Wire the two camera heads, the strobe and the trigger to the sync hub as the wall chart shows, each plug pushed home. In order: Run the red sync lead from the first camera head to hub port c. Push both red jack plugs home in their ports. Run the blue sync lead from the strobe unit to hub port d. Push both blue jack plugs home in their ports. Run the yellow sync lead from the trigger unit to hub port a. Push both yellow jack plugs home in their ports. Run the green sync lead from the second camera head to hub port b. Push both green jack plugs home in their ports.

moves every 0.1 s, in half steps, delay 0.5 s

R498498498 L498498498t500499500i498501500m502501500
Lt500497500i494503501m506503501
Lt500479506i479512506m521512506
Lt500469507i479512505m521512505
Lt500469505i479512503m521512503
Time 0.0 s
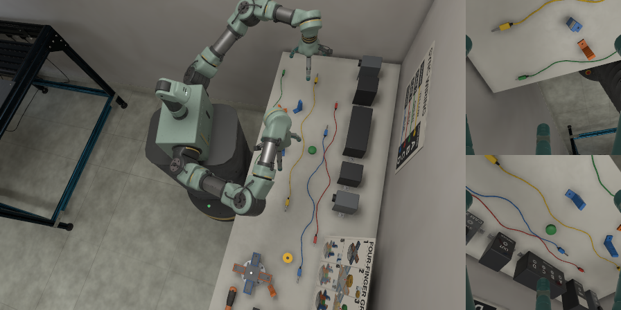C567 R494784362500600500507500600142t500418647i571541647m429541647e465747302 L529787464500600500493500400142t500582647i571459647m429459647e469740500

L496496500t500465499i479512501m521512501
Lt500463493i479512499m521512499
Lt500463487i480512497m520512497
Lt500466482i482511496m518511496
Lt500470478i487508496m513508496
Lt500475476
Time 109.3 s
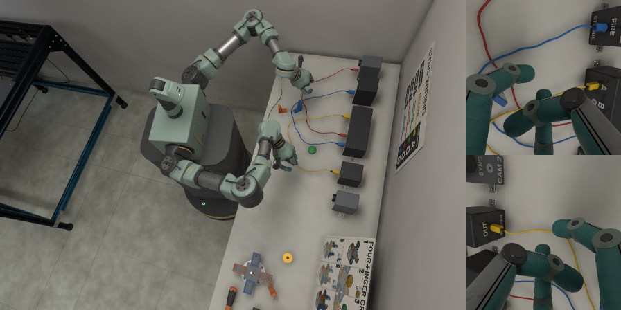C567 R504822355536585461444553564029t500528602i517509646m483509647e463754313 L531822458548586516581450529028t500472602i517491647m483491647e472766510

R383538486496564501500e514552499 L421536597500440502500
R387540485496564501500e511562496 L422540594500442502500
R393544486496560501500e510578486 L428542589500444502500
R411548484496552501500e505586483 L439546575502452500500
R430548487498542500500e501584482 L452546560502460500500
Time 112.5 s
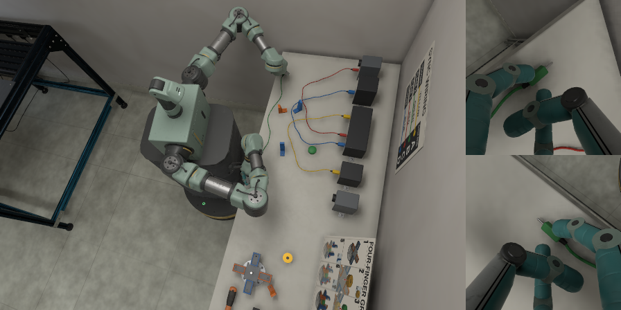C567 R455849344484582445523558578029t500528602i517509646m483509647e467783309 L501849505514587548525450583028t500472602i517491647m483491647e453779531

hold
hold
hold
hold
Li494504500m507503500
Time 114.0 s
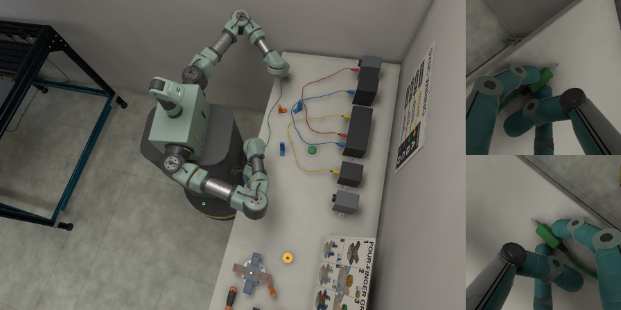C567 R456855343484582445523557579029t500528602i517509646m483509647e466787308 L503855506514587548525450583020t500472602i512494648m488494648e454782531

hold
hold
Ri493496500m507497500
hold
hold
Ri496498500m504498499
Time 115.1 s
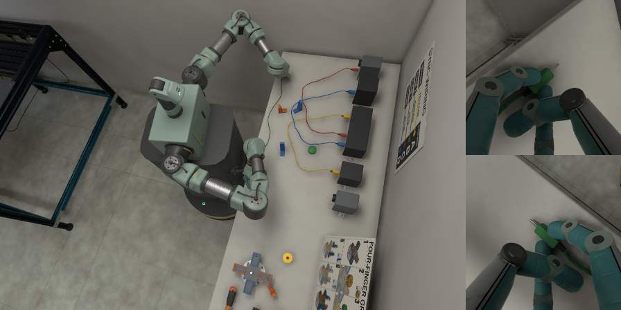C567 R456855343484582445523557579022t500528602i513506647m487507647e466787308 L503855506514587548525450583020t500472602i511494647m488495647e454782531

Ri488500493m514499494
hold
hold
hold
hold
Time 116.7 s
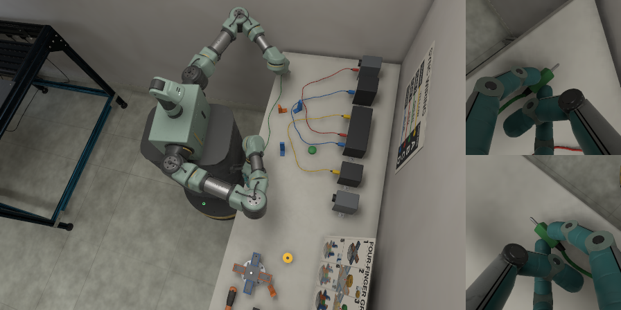C567 R456845343484582445523557579020t500528602i512506646m489506647e466780307 L503845506514587548524450583020t500472602i511494647m488495647e452778532

R496424499 L498420498
R498456498 L498456498
L498478498
hold
hold
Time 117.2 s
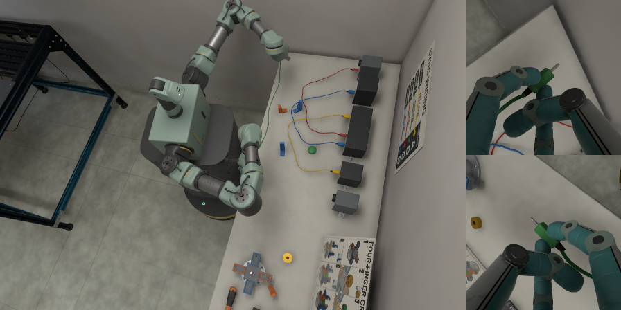C567 R456817343484582445523557579020t500528602i512506646m489506647e461757306 L503818506514587548525450583020t500472602i511494647m488495647e449764531

hold
hold
hold
hold
hold
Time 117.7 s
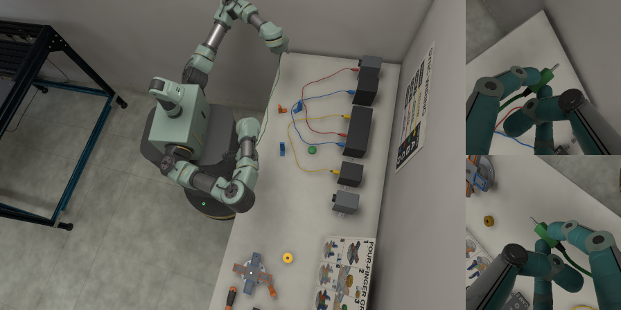C567 R456807343484582445523557579020t500528602i512506646m489506647e457747307 L503808506514587548525450583020t500472602i511494647m488495647e448757530

R497500496
hold
hold
hold
hold
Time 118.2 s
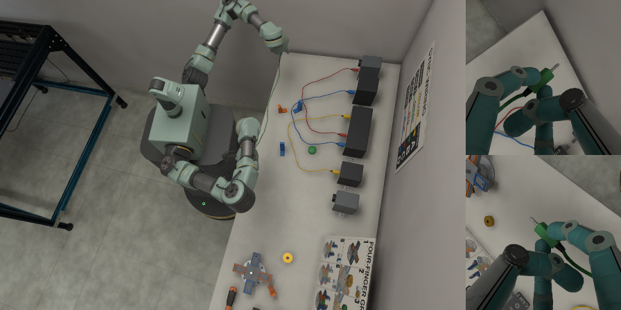C567 R456807343484582445523557579020t500528602i512506646m489506647e457747307 L503808506514587548525450583020t500472602i511494647m488495647e448757530

R506490497500494500500 L506490489500504500500
R517482495500488500500 L514482475500512502500
R537470489500478498500 L528468454500522502500
R554460486502466500500 L540458433500532502500
R572446480502456500500 L552446413503544504500
R583438478502448500500 L562436399503552504500
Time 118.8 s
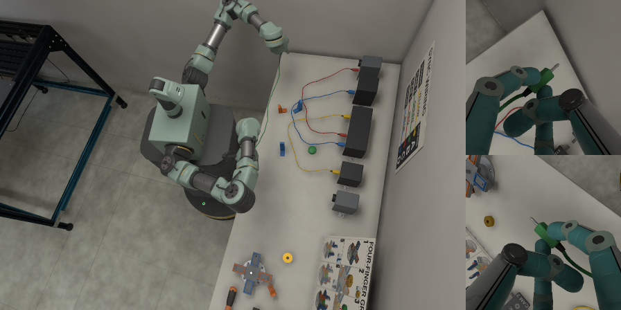C567 R456808343484582445523557579020t500528602i512506646m489506647e457747306 L503808506514587548525450583020t500472602i511494647m488495647e448757530

R589432477500444498500 L569432391503556504500
R591430476500442498500 L570430387503556504500
R593430476500442498500 L570430387503556504500
R593432474502442500500 L568432387502556502500
R593438474502440500500 L568438387502558502500
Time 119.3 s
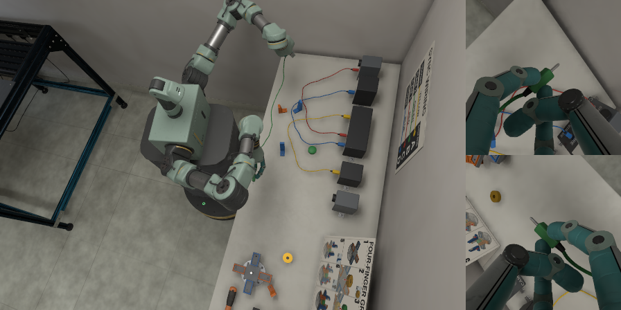C567 R467800340496582443505557582020t500528602i512506646m489506647e452738307 L511800494522587545542450576020t500472602i511494647m488495647e454752524

R593448474500440498500 L568448387504558501500
R593460476500440498500 L568460387504558501500
R591472476500440498500 L568472387504558501500
R591482476502440500500 L566482388504558499500
R591488476502440500500 L566488388504558499500
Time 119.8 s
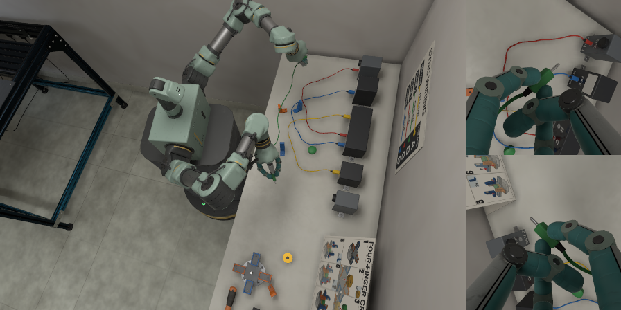C567 R488786335519583447471556578020t500528602i512506646m489506647e443727306 L527786470536587535570450551020t500472602i511494647m488495647e464743508

R591490476500440500500 L564490388504558499500
R589492477500440498500 L564490390504558499500
R585498478500442498500 L561498395504556499500
R582508480502446498500 L558506401504552497500
R568530483502456500500 L550532419504544497500
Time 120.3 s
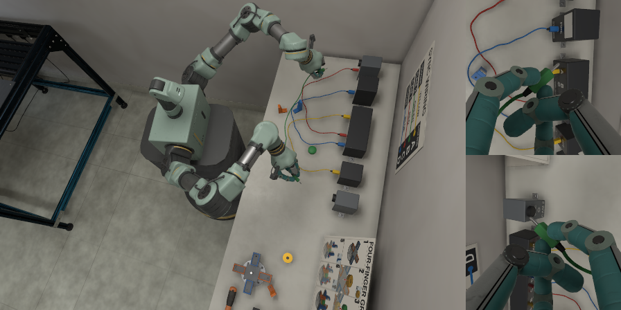C567 R509780331539583461440555558020t500528602i512506646m489506647e440729301 L542780445546586520586451515020t500472602i511494647m488495647e473740491

R553556488500466500500 L537556438502534498500
R533588492500480500500 L525590463500520498500
R520612496500490498500 L515612481500510498500
R508628500 L507628495
R504636501 L504636499
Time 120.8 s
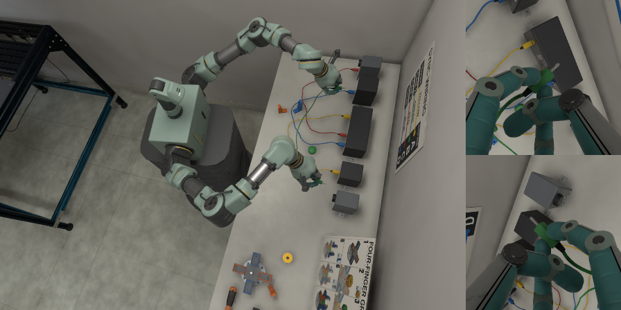C567 R528780327551584481422555529020t500528602i512506646m489506647e442738295 L556780422550586503585451479020t500472602i511494647m488495647e480743474

R502638500 L502638502
R502638500 L502638500
R502632500 L500632500
R502622500 L500624500
R500606500 L500608502
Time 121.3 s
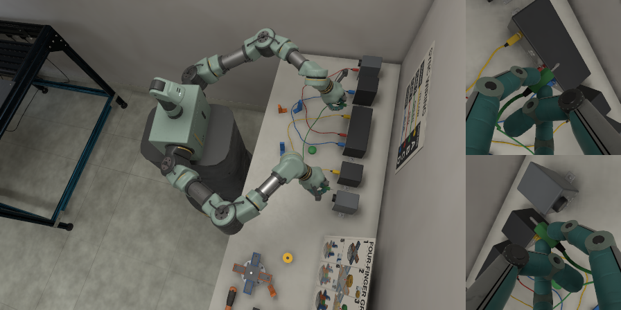C567 R535801325553584487419555520020t500528602i512506646m489506647e446751290 L562801415551586497581451468020t500472602i511494647m488495647e486755471

R498590500 L500592502
R498570500 L498570500
R498552502 L498554500
R498536502 L496536501
R498522502 L498522500
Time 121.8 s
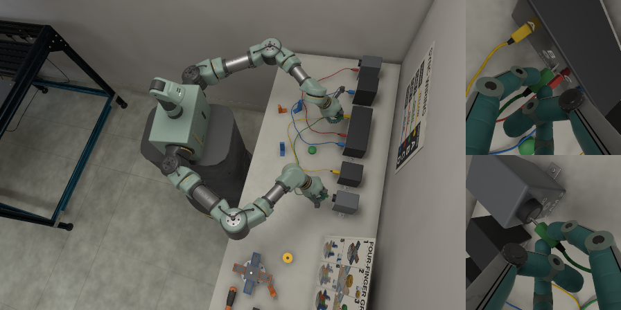C567 R536830325553584487419555520020t500528602i512506646m489506647e450767288 L562830415551586497581451468020t500472602i511494647m488495647e489772473

R498510500 L498510500
R498502500
hold
L496498503
hold
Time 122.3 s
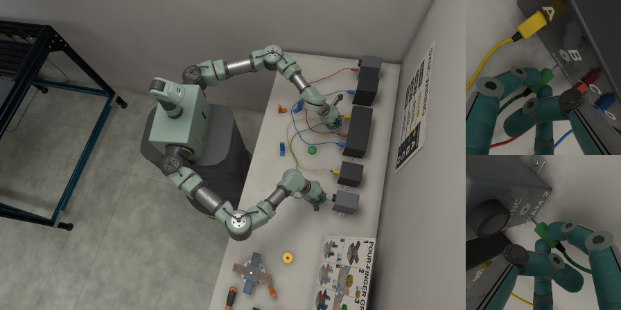C567 R536844325553584487419555520020t500528602i512506646m489506647e452777288 L563844415551586497581451468020t500472602i511494647m488495647e490782472

hold
hold
hold
R497496505 L496496503
L497496505
hold
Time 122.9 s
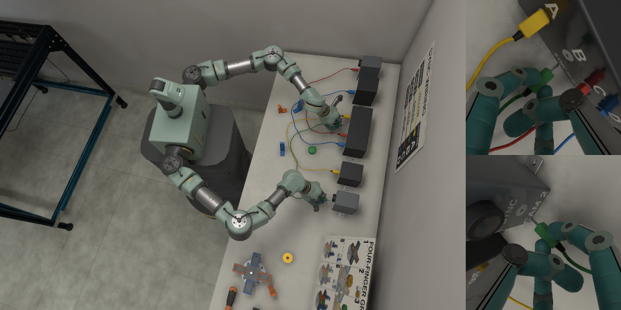C567 R536845325554584487419555520020t500528602i512506646m489506647e452778288 L563845415551586497581451468020t500472602i511494647m488495647e490783472

hold
R498496502
hold
hold
R504496499e508498509 L504498499500502500500
R509498496e508500509 L511500496500504500500
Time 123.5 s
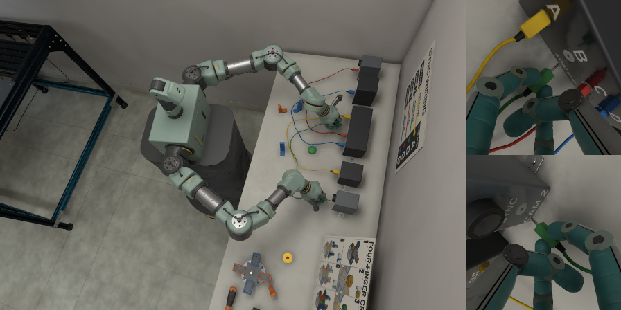C567 R536845325554584487419555520020t500528602i512506646m489506647e452778288 L563845415551586497581451468020t500472602i511494647m488495647e490783473

R513498495e510498512 L515500495
R513498495e508504509 L513498495
R512498498 L511498496
R510496498 L507496497
R508498498 L507498497
R507498497500498498500 L508498498
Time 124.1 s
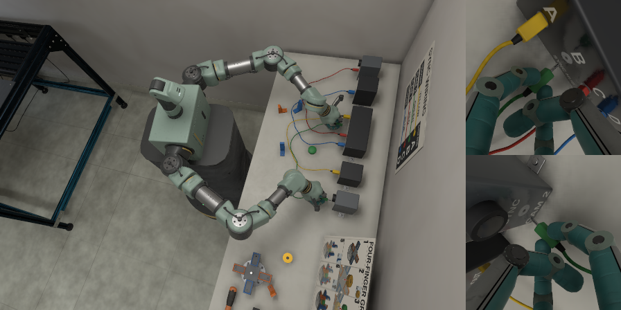C567 R537845325554584487419555520020t500528602i512506646m489506647e453777288 L564845415551586497581451467020t500472602i511494647m488495647e490783472

R509498496499498494500 L508498500499500496500
R507496497496500491500 L508498498496502491500
R507496497495500487500 L508496498495502487500
R508496498495500485500 L508498498495502485500
R508498498498500488500 L508498500496502489500
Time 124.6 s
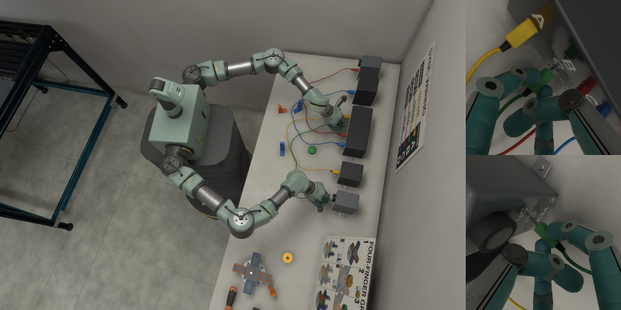C567 R540845324553584487419555520020t500528602i512506646m489506647e454777290 L567845414551586496580451467020t500472602i511494647m488495647e491783469

L504498499
hold
hold
L502498502500500498500
hold
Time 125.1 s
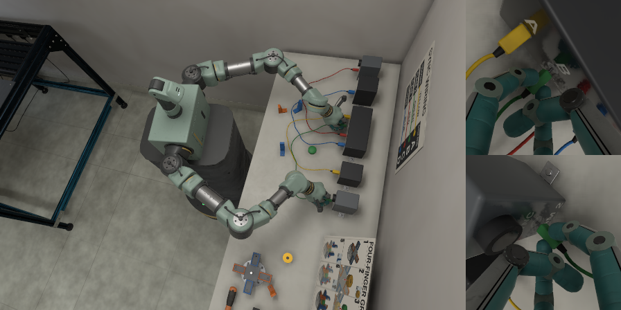C567 R542845323560579486423561518021t500528602i512508647m489507647e453779289 L568845413557582494576445467021t500472602i510492647m488493647e491785470

hold
Li508496500m492495500
Li509495499m491495499
Lm491495498
Li505498500m495498500
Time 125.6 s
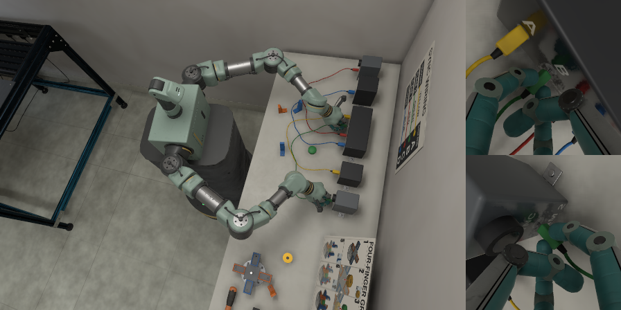C567 R542845323561578486424562518022t500528602i512508647m489508647e453780289 L569845413558581493575443467021t500472602i510492647m488492647e490786471

Li501501501m500501501
L496496501m503502501
Li499502500
hold
hold
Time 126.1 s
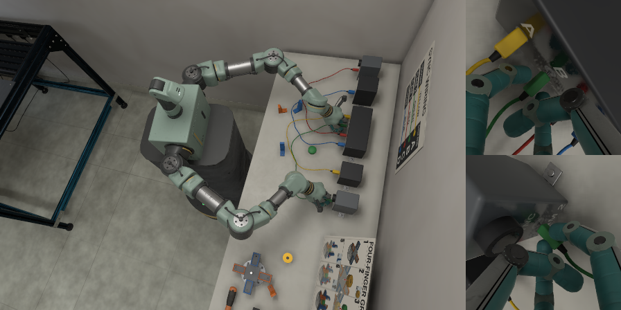C567 R542845323561578486424562518022t500528602i512509647m489508648e453780289 L569845413558581493575443467033t500472602i518487646m480487646e490786471

Ri508505500m492505500
Ri509505499m491505499
Ri509505498
Ri504502500m494502500
Ri500499501m499499500
R496496501t500500499i498497501m501498500
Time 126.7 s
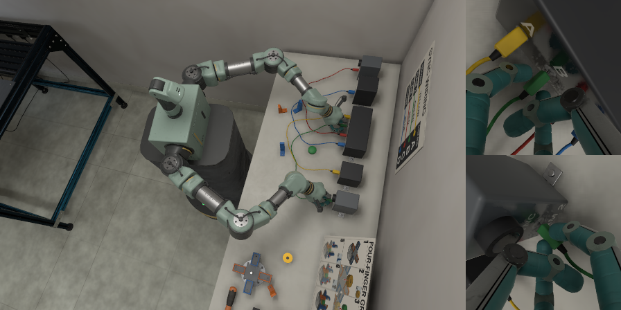C567 R542845323561578486424562518022t500528602i512509647m489508648e453780289 L569845413558581493575443467031t500472602i518489647m482489647e490786471

Ri498497501
Rt500500501
Rt500500501
hold
hold
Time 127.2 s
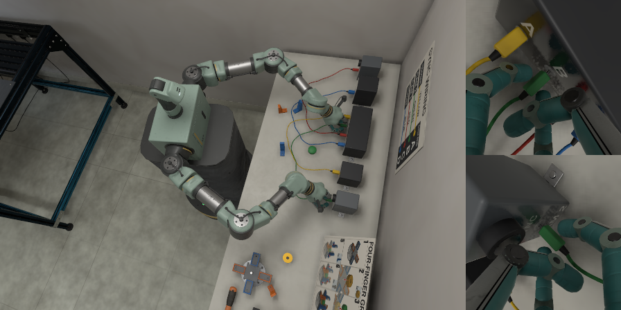C567 R543845323561578486424563518035t500528602i520513646m480512647e453780289 L569845413558581493575443467031t500472602i518489647m482489647e490786471

R493500503501502504500 L492498502500498502500
R487502505502504508500 L487500505501498506500
R479504508503506516500 L477504506504496509500
R474504511506508519500 L471506510504494511500
R476504511506508519500 L469504508504494511500
R479502508505506517500 L475502507
R487500505 L485500505501498506500
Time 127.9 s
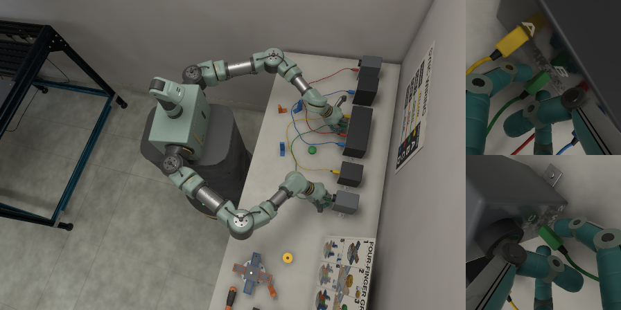C567 R542845323560579486423562518031t500528602i518511647m482511647e453780289 L569845413558581493576443467031t500472602i518489647m482489647e490786471

hold
hold
hold
hold
hold
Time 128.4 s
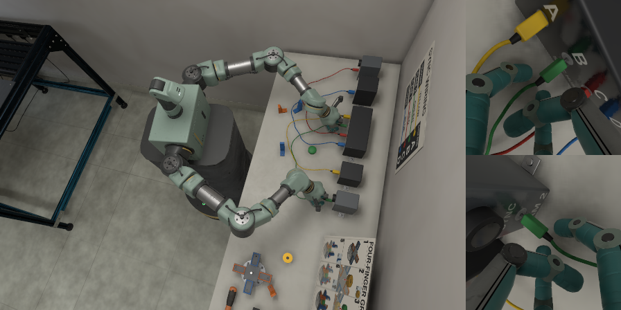C567 R537847325549586486417551524031t500528602i518511647m482511647e454778291 L564847414552585497580449469031t500472602i518489647m482489647e490784472

Li490506499m511506499
hold
Li489507498m511507498
Li492505497m507505497
Li493504498m510506496
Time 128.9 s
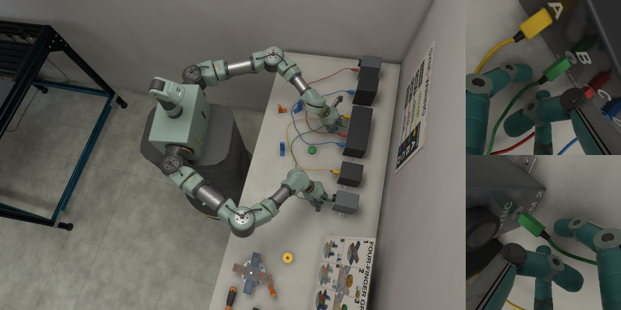C567 R537847325548587486417550525031t500528602i518511647m482511647e455778291 L563847415551586497581451469031t500472602i518489647m482489647e490784472

Li490505496m515508493
Li486508494m516507492
Lt500500499i484508492m518507489
Li482507490m520506488
Li480506488m521504488
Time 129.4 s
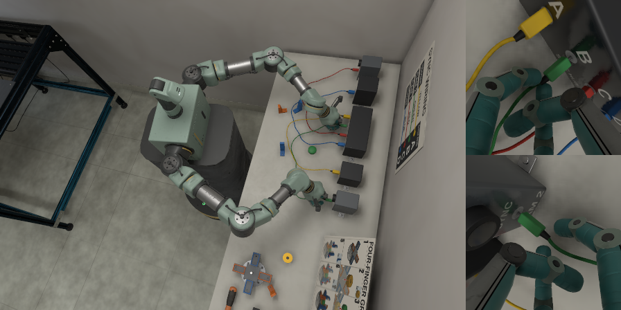C567 R537847325548587486417550525031t500528602i518511647m482511647e455778291 L563847415551586497581451469017t500472602i509495646m490496646e490784472

Lm522502488
Lt500500501i479504488m523500487
hold
hold
Ri489494499m510494499
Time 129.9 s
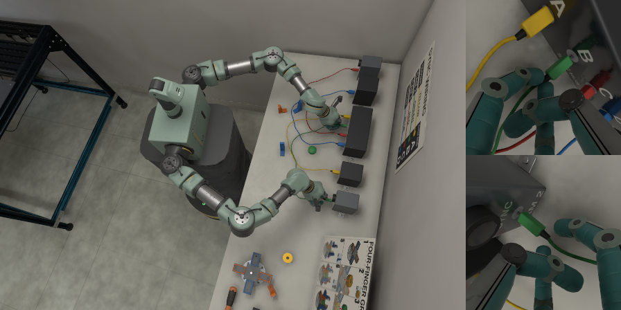C567 R537847325548587486417550525031t500528602i518511647m482511647e455778291 L563847415551586497581451469014t500472601i508497647m492498646e490784472

hold
Ri488493498m511494498
Ri492495498m508495498
Ri490494495
Ri485492492m511494495
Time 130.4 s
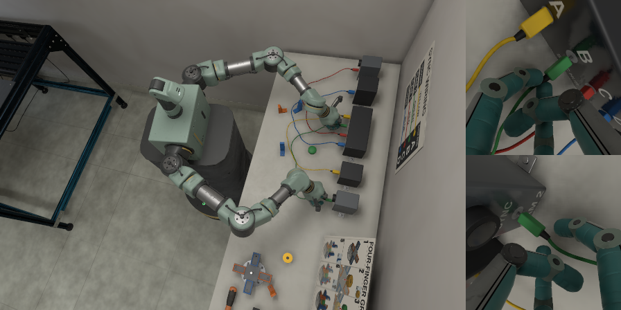C567 R537847325548587486417550525031t500528602i518510647m482511647e455778291 L563847415551586497581451469014t500472602i508495647m492497647e490784472

Rt500500499i482492489m515492492
Ri481492488m517493492 Li492504494m507502495
Ri480494488m518495490 Li489506492m510503493
Ri479496487m521496488 Li486507490m512503492
Ri478497487m522497487 Li482508488m517503490
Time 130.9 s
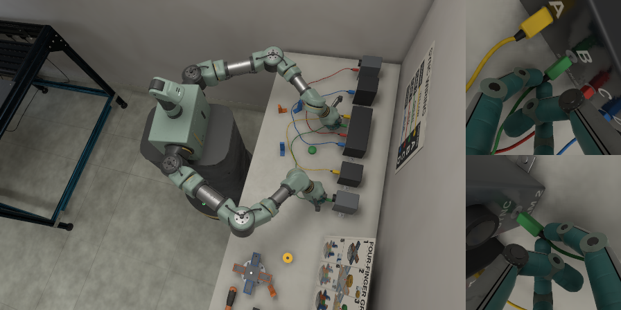C567 R537847325548587486417550525016t500528603i509504647m490504647e455778291 L563847415551586497581451469015t500472602i508495647m492497646e490784472

Lt500500499m520502489
Lt500500498i481506489m521500490
hold
R504496499 L502496500
R508496498 L506496499
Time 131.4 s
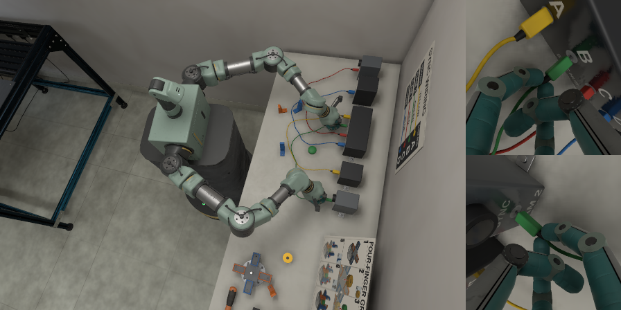C567 R536847325548587486417550525014t500528601i508502646m492503646e455778291 L563847415551586497581451469014t500472602i509497645m492498645e490784472

R512496498 L512494498
R516496497 L516494497
R518496497 L517494495t500500502i493504497m505502498
R519496494 L519496494i489507495m508504497
R521496494 L522496496i486511492m511507494
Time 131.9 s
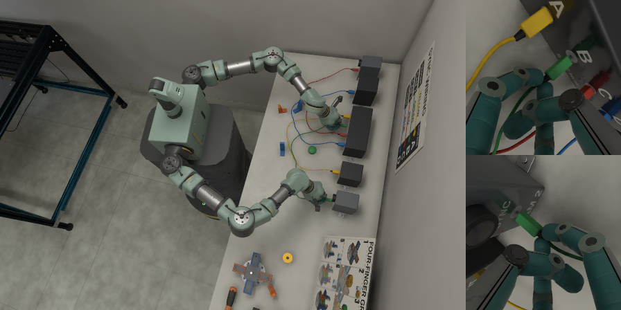C567 R537847325548587486417550525014t500528602i508503646m492504646e455778291 L563847415551586497581451469014t500472600i509496646m493498645e490784472

R521494492t500500501i495494496m506493496 L520498496t500500499i485512490m515510491
R517494495i492491494m510489493 Lt500500498i484513488m516512489
Ri488486490m514485489 L511498496i484513488m517511488
R506496499i485485488m515485488 L508496498
R500496500t500500499i485485488m515485488 L502498500
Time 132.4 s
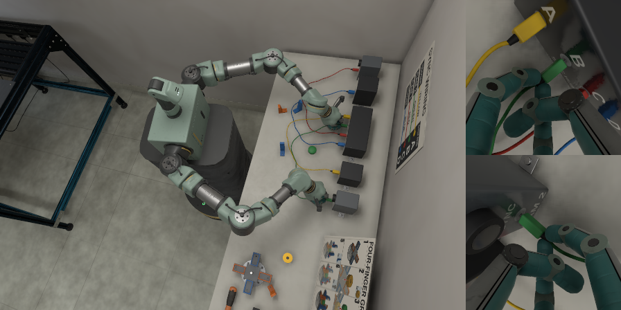C567 R538847325547587486416549525017t500528601i508507647m492507647e456778292 L565846414551586497581451469017t500472602i509494647m491494647e491784469

R498494500t500500498m515487488 L496498503
R496492501 L494496503
R498490500 L494494503
hold
hold
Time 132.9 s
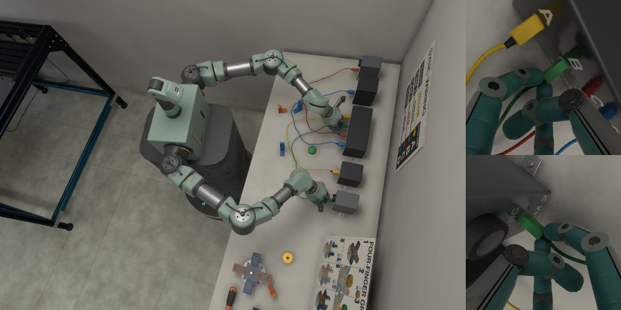C567 R539847324547587486416549525016t500528602i509503646m492503646e456778293 L566847414550586497582452469015t500472600i509497646m492497646e491785468

L500492500
hold
hold
Li509495500m490495501
R502490500 Lt500500501m491495500
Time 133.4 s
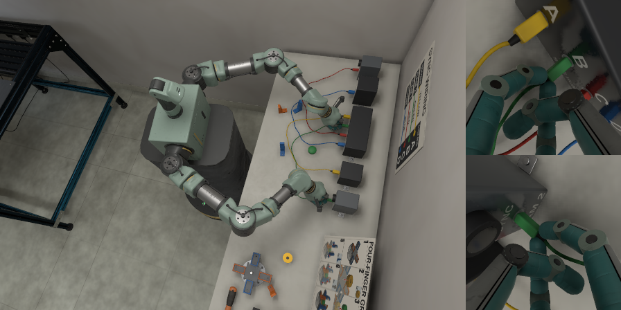C567 R538848325547587486416549525015t500528600i509498645m491498644e455778292 L565847414551586497581451469014t500472600i509501645m492501645e491784470

Li509495499m491495499
Lt500500502i509493499m491493500
Li507492502m492492502
Li504493502m495493502
Li501496502m499495502
Li500498501
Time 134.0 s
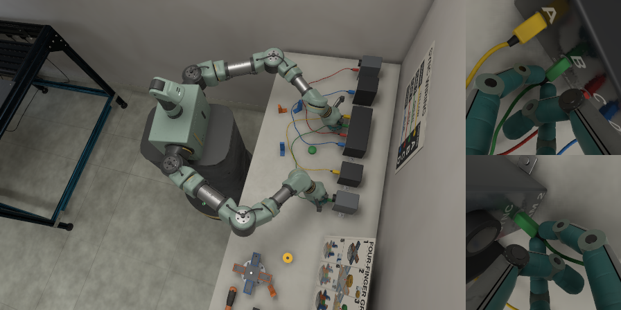C567 R538847325547587486416549525015t500528601i509498644m491498644e455778291 L565847414551586497581451469020t500472600i513499644m487499645e491784470

hold
hold
Rt500500502i510505501m491505501 Li499499500
Rt500499500i509505500m491505500
R502490500i509505499m491505499
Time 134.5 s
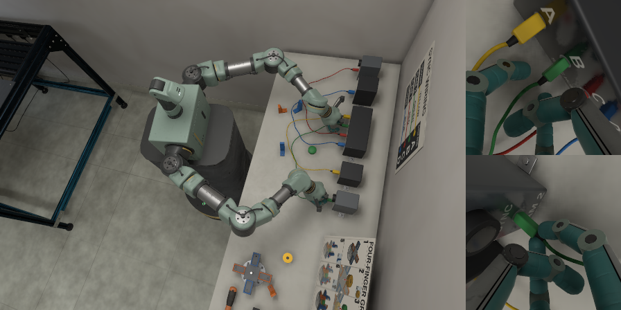C567 R538848325547587486416549525015t500528600i509498644m491497644e455778291 L565847414551586497581451469035t500472602i522489646m478489646e491784470

Rt500500499i509507500m491507500
Ri508509502m492509502
Ri504508503m495508503
Rt500500501i501505502m499506502
Rt500500502i499503501m501503501
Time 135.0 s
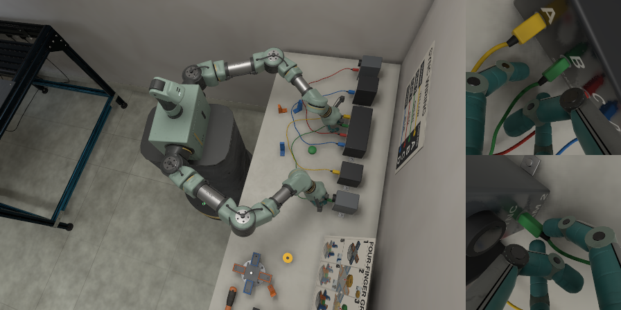C567 R539847325548587486417550525023t500528601i515501644m485501644e455778291 L565847414551586497581451469036t500472603i522487646m479488647e491784470

hold
hold
R493476503 L492476502
R489452504 L489452504
R481418506 L481418506
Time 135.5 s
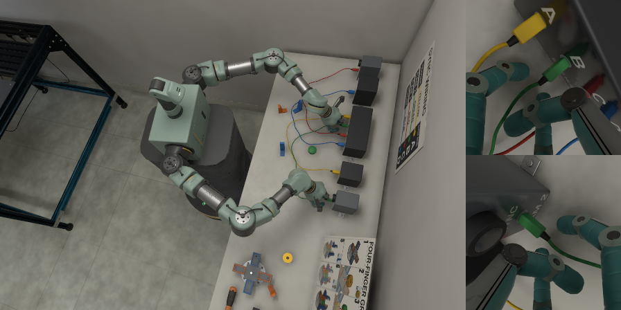C567 R539847324548587486417550525036t500528601i523511646m478511646e455778291 L565847414551586497581451469036t500472603i521487646m479488647e491784470

R475394509e487434498 L475394509498500500500
R469378510 L470378512490500502500
R465376511 L466376515483500505500
R467394508 L470394514479500506500
R475418509 L476418511481500506500
R485450505 L485452507
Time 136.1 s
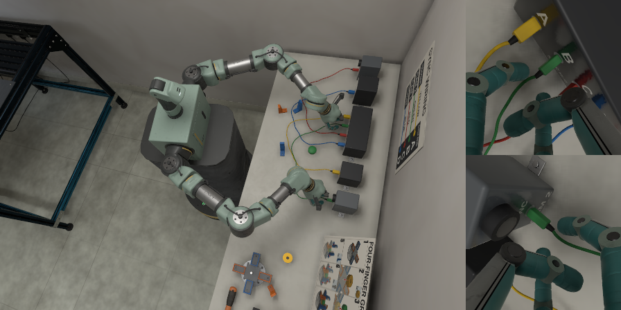C567 R537838325548587486417550525036t500528603i522512646m479512646e454774290 L563838414551586497581450469036t500472602i521487646m479488647e490780472

L493476503494500503500
hold
L498496500
hold
hold
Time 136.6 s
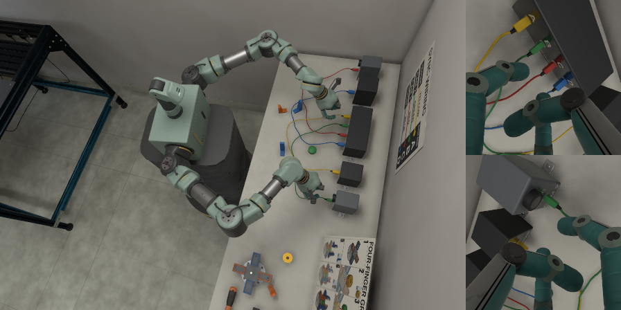C567 R531816327548586486417550524036t500528602i522512646m479512646e449760289 L557816417549586487582449475036t500472602i521487646m479488647e487769481

R485482505t500472533 L485482505t500528534
R471466510t500440543i507504500m492505500 L471466510t500556542i507496500m493496500
R448442516t500438534i514509500m485509500 L450442516t500562534i515492500m485491500
R435426521t500453513i520512500m479512500 L435426521t500550513i521488500m479488500
R434428519t500465503i523513500m477513500 L434428519t500536503i523487500m477487500
R448442516t500469500i524514500m477514500 L446440516t500531501i524486500m476486500
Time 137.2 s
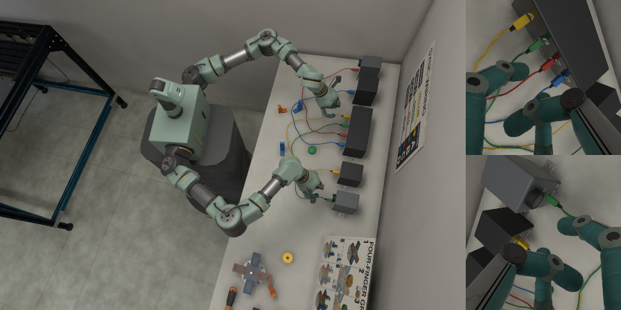C567 R531815327548587486417550525036t500528603i522512646m479512646e449758289 L557815417548587486583450475036t500472602i521487646m479488647e487767482

R469466510t500471500i524514500m476514500 L467466508t500529500i524486500m476486500
R487482505t500475499i522513499m478513499 L487484505t500525499i522487499m478487499
Ri514508499m486508499 Lt500517499i514492499
Lt500506499
Lt500501500
